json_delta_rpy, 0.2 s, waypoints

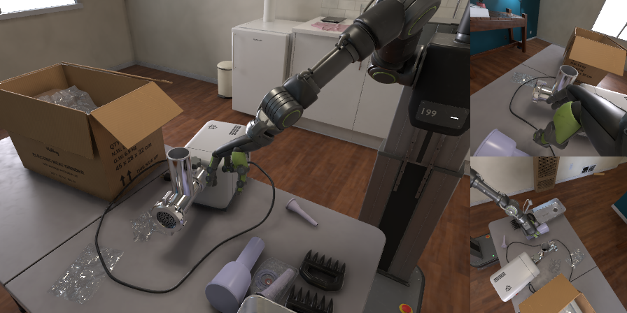R 552 -369 239, 42 14 -89, 2 -99 -15, 58, tips 16 13 113, 26 87 113, 6 87 114, -12 46 63, -26 43 58. Camera 996 -48 681, -69 -46 -56, -55 83 0

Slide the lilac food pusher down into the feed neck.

{"arm": {"position": {"x": 33.4, "y": 36.6, "z": -18.8}, "rotation": {"roll": 3.0, "pitch": -2.8, "yaw": 3.9}, "thumb": {"thumb_x": -0.4, "thumb_y": -0.8, "thumb_z": -0.1}, "index": {"index_x": -0.4, "index_y": 0.6, "index_z": -0.1}, "middle": {"middle_x": 0.0, "middle_y": 0.7, "middle_z": 0.0}, "ring": {"ring_x": 0.0, "ring_y": 0.0, "ring_z": 0.1}, "little": {"little_x": 0.0, "little_y": 0.0, "little_z": 0.1}}}
